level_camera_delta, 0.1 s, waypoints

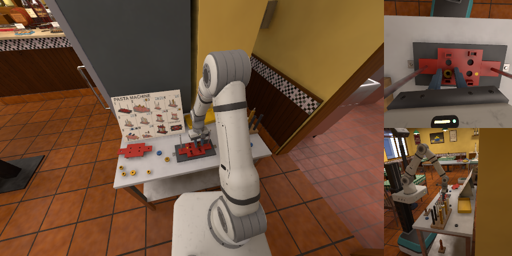R 45 680 461, 6 98 -19, -94 0 -33, 30. Base. Camera 721, 0 75 66, 100 0 0

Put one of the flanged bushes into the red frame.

R500491500501501500500 B500500500
